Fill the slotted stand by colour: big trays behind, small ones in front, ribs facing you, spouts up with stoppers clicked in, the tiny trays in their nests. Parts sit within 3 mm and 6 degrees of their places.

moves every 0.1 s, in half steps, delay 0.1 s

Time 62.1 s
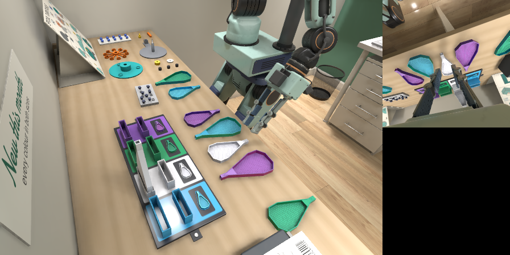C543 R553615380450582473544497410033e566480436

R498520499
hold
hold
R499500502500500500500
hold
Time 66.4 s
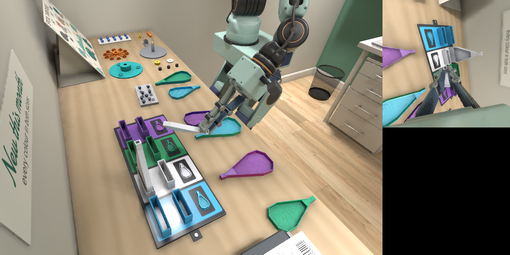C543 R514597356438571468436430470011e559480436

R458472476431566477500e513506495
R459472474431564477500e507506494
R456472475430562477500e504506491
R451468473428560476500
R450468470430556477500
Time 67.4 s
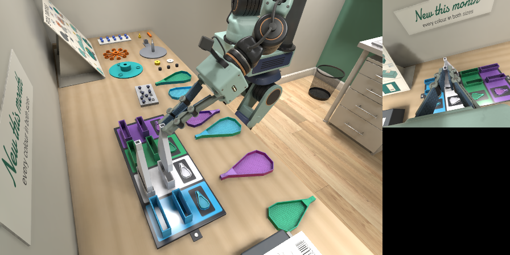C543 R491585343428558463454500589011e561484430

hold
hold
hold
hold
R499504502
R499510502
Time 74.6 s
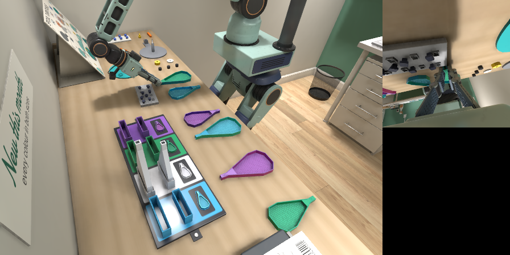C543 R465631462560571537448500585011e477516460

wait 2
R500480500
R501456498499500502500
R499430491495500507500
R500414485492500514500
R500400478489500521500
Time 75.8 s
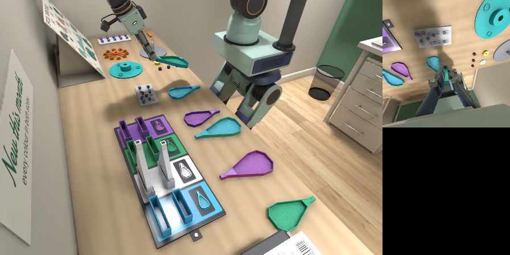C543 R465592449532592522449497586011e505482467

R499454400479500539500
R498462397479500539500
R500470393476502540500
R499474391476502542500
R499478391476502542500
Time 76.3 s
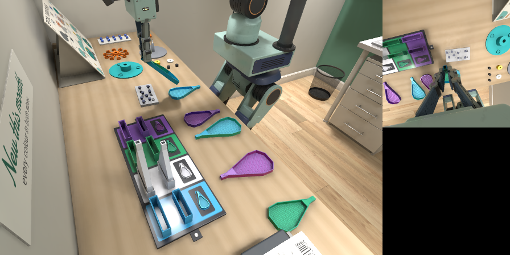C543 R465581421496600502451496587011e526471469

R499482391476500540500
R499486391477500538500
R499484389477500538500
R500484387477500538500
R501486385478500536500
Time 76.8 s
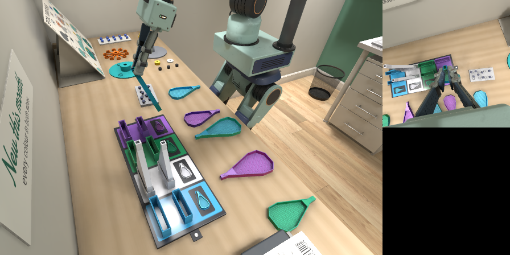C543 R465576391460590482453497588011e536468466

R501488381480500533500
R499492384481500529500
R499506406486500522500e502526434
R497520429491500516500e499526441
R496526464494500508500e500520459
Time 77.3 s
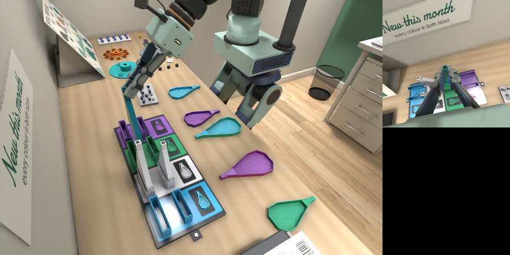C543 R467575362439573469454500589011e539473451

R498526490e500512478
R497516503499500502500e498506490
hold
hold
hold
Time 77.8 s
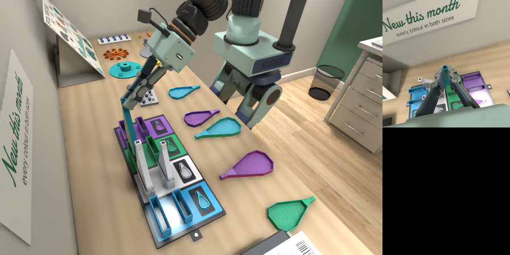C543 R466580359437571467454500589011e539476445

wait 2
R497504501
R497508503498500499500
R497512501
R500516500
R500520500
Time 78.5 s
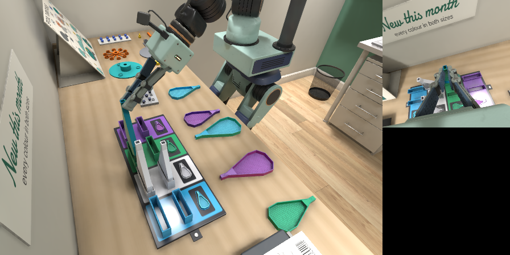C543 R466581359438571467454501589011e539476444

R500522500
R500522500
R500524500
R500524500
R500522500
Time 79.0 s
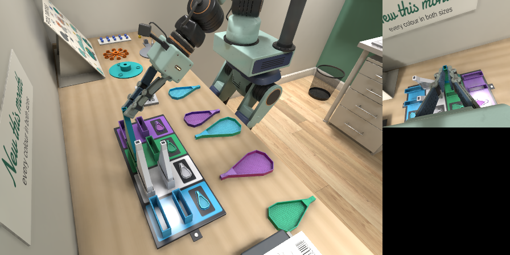C543 R466587359438571467454501589011e538478440

R500516500
R500512500
hold
hold
hold
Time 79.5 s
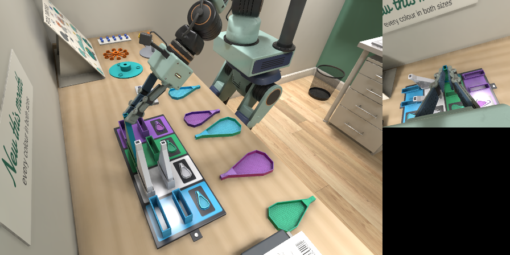C543 R466591359437570467454501589011e538480438

hold
R500500500500500500517
hold
hold
hold
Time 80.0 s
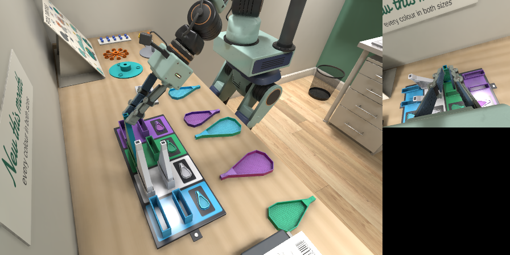C543 R466591359438571467454501589025e538480438

hold
hold
hold
hold
R504490502
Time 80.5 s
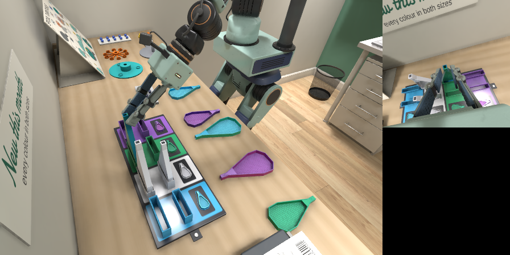C543 R466591359438571467454501589028e538480438

R510472507
R522460514502502494500
R535460519508502486500
R544484523516500472500
R550522526522500457500
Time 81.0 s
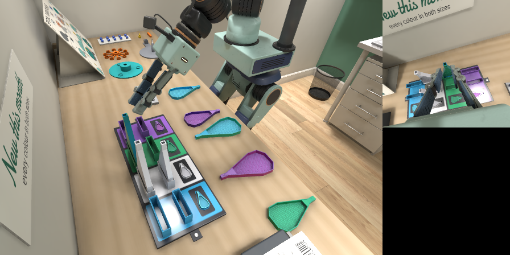C543 R471583362442576470455501589028e539476445

R552546526525500447500
R552552526526500444500
R551550524527500442500
R547550522529500443500
R547550522529500441500
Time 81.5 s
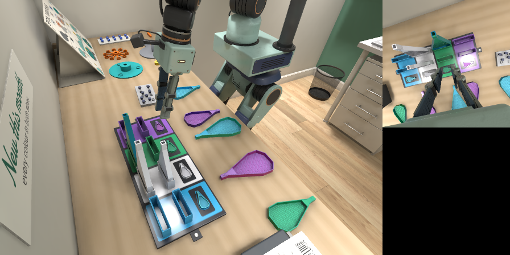C543 R485595370486599492455501589028e523480447

R547548522528500440500
R550550526527500442500
R549554527528502445500e424596463
R549556527526502450500e434598466
R541554522521500461500e453584472
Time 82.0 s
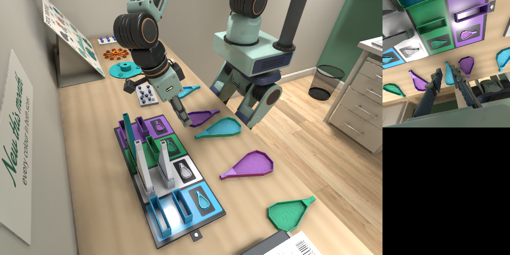C543 R498609377538591518456500590028e502501437

R532546516513500475500
R519534510
R508522506501500498500
hold
hold
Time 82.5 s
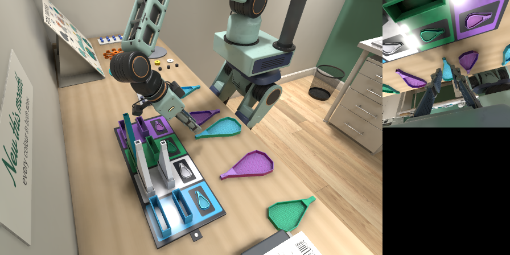C543 R505618380552582526456500590028e495514432

R498500499
hold
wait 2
R507520503
R513538505
R512542507498500499500
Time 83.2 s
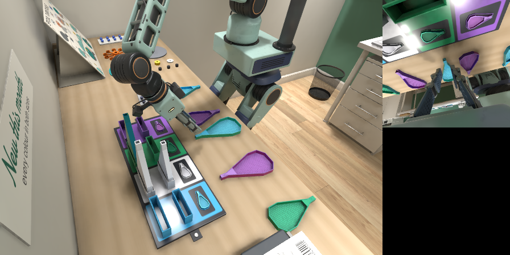C543 R505620380551582525456500590028e494515432

R510538507
R508530506
R507524503
R504514502
R502508501
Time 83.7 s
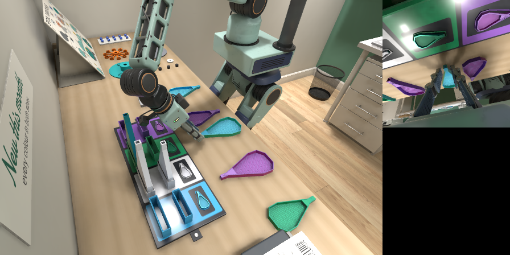C543 R508629381552582525456501590028e493518431

hold
hold
R502502501500500500490
R502502501500500500490
R502504501500500500490
R500502500500500500480
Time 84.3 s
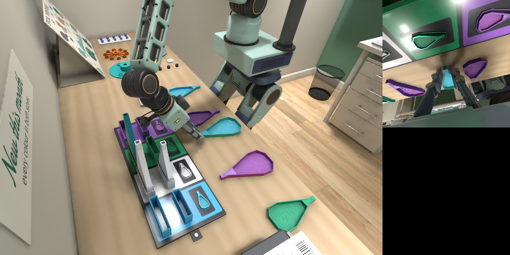C543 R508630382551582525456501590020e493519431

hold
hold
hold
hold
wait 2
R501480498
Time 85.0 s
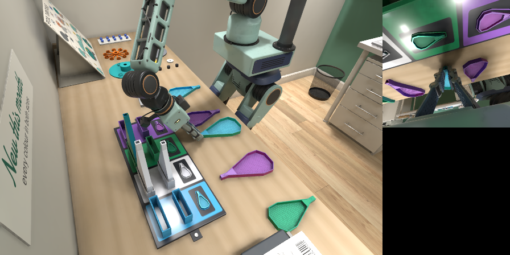C543 R508630382551582525456501590011e493519430

R501454498
R498426495
R496406490
R496390483
R497382477500500500500
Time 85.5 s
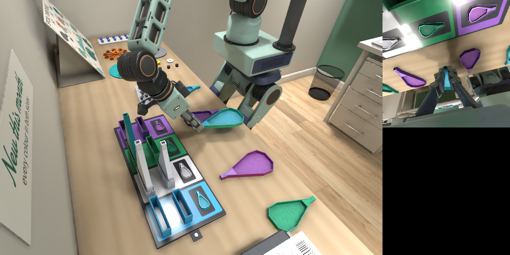C543 R508616380551582524456501590011e496510433

R496380474495500511500
R492384473490500524500e547430528
R491392464483500536500
R485404453479500545500
R483418438476498551500
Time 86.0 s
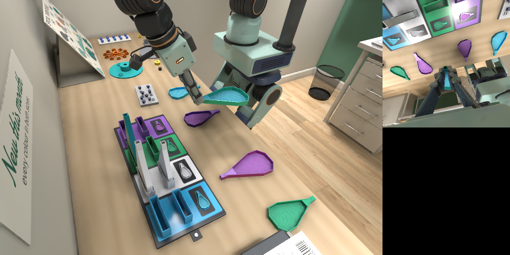C543 R506584373536592517456501590011e508493440

R478436428474498552500
R476458418473500554500
R474472413472500555500
R474486408472498555500
R472494403471498557500
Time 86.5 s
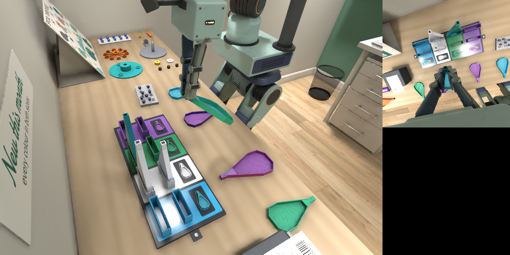C543 R500568353488599493455500589011e526481442

R472500401471500557500
R474506402472500555500
R472516397473498554500
R474528398476498551500
R481542418481498540500
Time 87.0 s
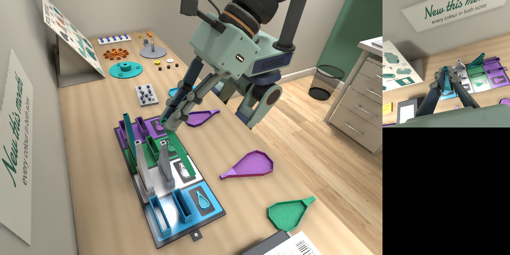C543 R493568326442576470455500589011e541486429

R486550442486498529500e527554442
R490544472491498516500
R494534493
R499520502
hold
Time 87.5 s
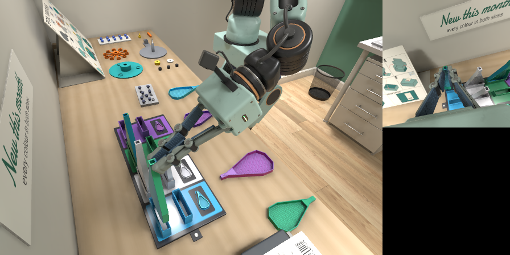C543 R490578313427557462454500589011e548497417

R497504501
hold
hold
hold
R501504503
R501510503499502502500
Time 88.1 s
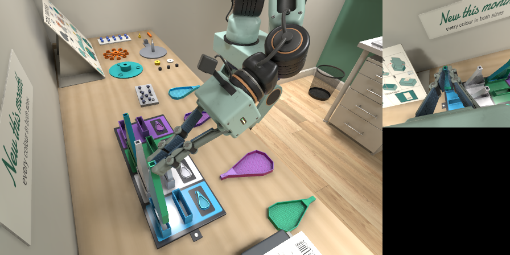C543 R490580313427557462454500589011e547498416

R499514502
R500516500
R500520500
R500522500
R500524500
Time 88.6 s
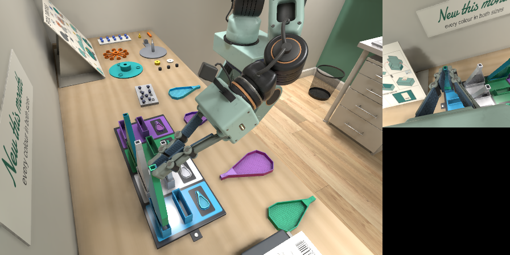C543 R490583313427557463455500589011e548499415

R500524500
R500524500
R502522501
R502516501
R500510500
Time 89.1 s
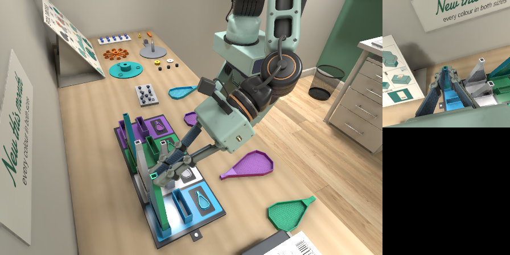C543 R490590313426556463455500589011e549502413

R500506500
hold
R500500500
hold
R500500500500500500517
hold
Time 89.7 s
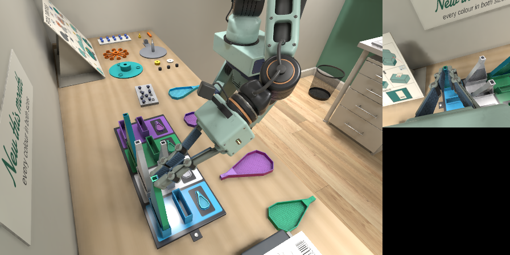C543 R490591313426557463455500589011e549503412

hold
hold
hold
hold
R502496501
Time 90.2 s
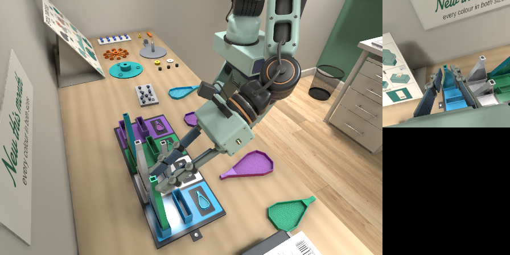C543 R490591313426556462455500589028e549503412

R509482504
R518466510501500498500
R531458520507500490500
R541464531512500477500
R550486545518502462500
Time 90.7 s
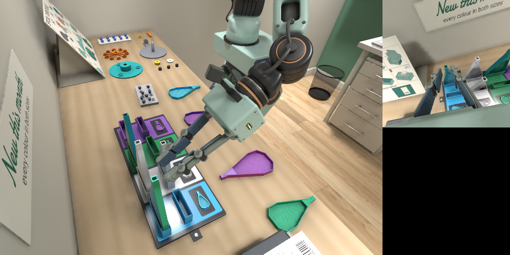C543 R495584316430561464454500589028e549498416

R561508556523502451500
R565514558526502444500
R563514555527502442500
R560524549528502440500
R553540544530500439500e423538491
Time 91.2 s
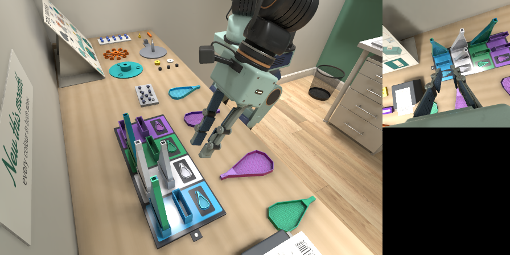C543 R511585331466592482456501590028e537490426

R542558535530500439500e417562476
R530570526529502441500e420586464
R524582519529502443500
R518588514526502444500
R514586513521502455500
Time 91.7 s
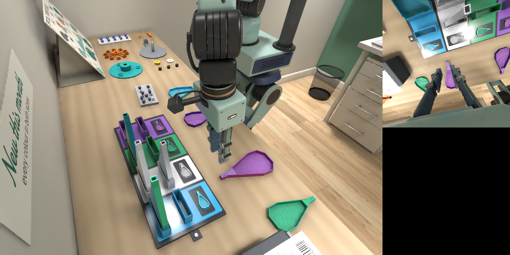C543 R521603339519598509457500590028e518508418

R511572509515502469500
R512552507509500484500
R507534505
R503514503
R500504500
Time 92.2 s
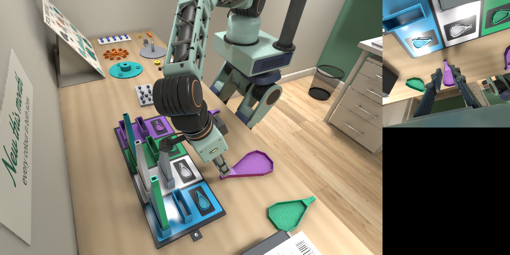C543 R524618341538590519457499590028e511530411

hold
hold
R503520503498502499500
R507540505
R508544506
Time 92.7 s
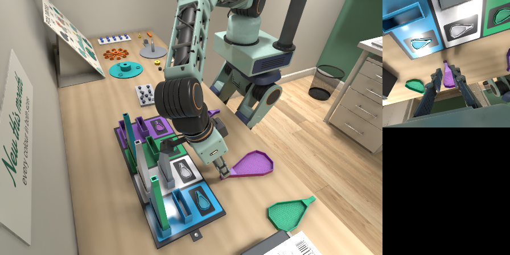C543 R524621341538591518458500591028e511530411

R510538502
R508530501500500500500
R506524502
R502514501
R500506500
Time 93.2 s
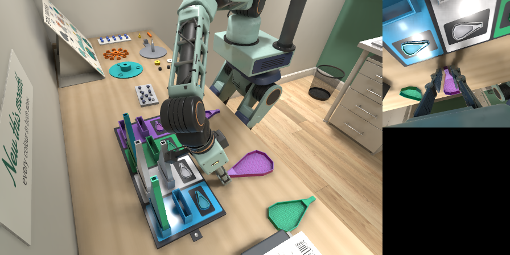C543 R526630342539590518458500591028e510534410

R500504500
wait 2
R500504500500500500490
R500504500500500500490
R500504500500500500474
hold
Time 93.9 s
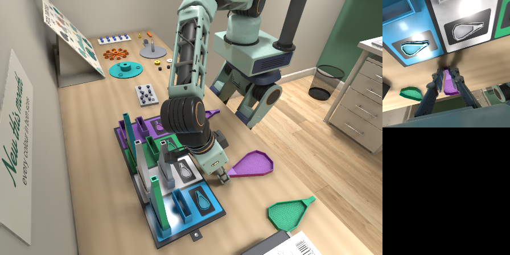C543 R526630342539591517458501591018e510534410

hold
hold
hold
hold
R500482500
R497462503
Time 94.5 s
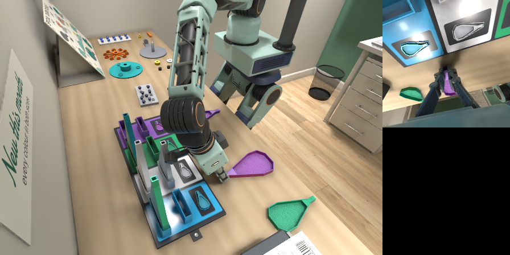C543 R526630342539591517458501591011e510534410

R477448514
R456444527
R433446539
R419450548
R411454551e458478543
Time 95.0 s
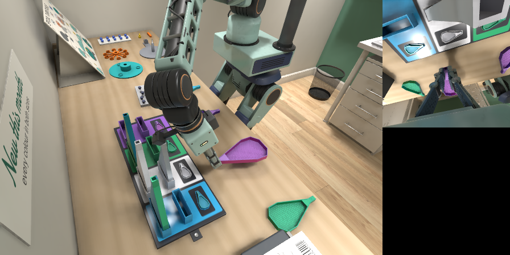C543 R517617347538591517458501591011e506524416

R411454551503500499500
R411456551
R410454553
R413456552
R413458550
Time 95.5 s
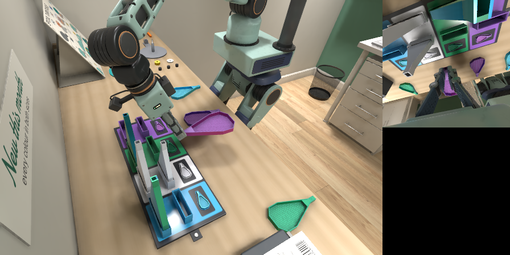C543 R492605361539590517458501591011e496518428

R423462543
R439470535
R459480524
R476490516
R489496506
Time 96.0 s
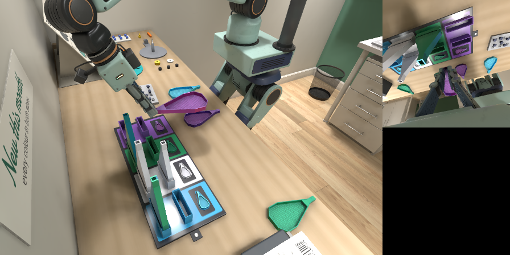C543 R473595372539590517458501591011e492518433

hold
hold
hold
hold
B498502500
B496505500
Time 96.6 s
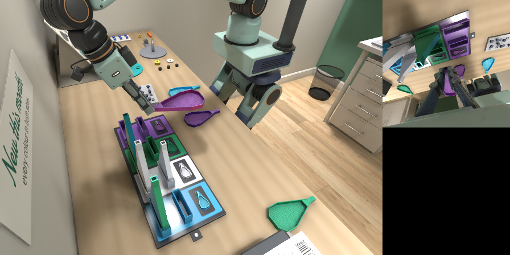C543 R472595372539590518458500591011e491518433

B493510500
B491514500
B488517500
B486521500
B484524500
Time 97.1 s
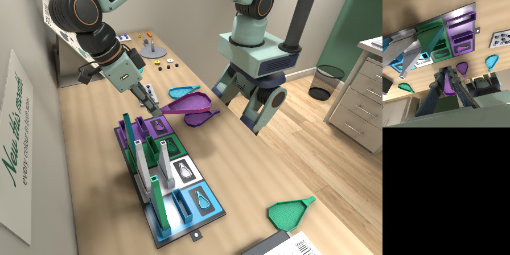C543 R478595369539590518458500591011e498518430

B482527499
B480529499
B478532499
B477534500
B476536500
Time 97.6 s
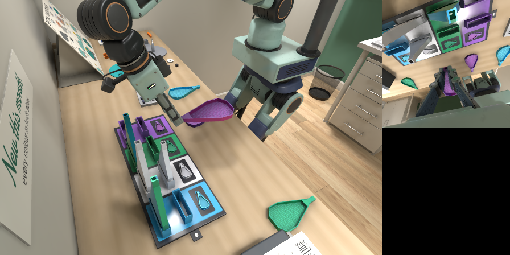C543 R494595361539590518458500591011e514518422

B476537499
B475538499
B475537500
B474537500
B475537499
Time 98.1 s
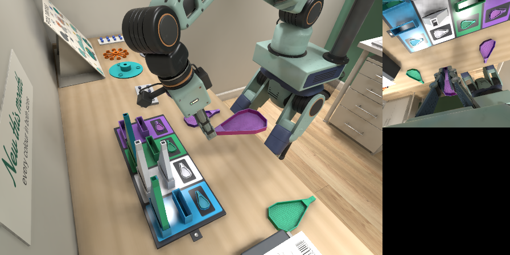C543 R515595349539590518458500591011e535518410

B475537499
B476536499
B478533500
B480531500
R499500502 B481529500
